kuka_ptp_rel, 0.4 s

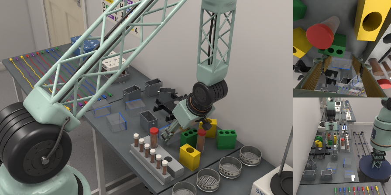R joints -4 50 128 -89 -29 2, 619 203 41, 0 49 -87, -100 -2 -1, 75. Torso joints 155. Camera -90 -620 913, 48 69 -54, 82 -57 1

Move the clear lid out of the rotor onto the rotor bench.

PTP_REL {A1 -0.07, A2 -3.01, A3 1.69, A4 -2.18, A5 -0.03, A6 2.59}
GRIP(67.1)
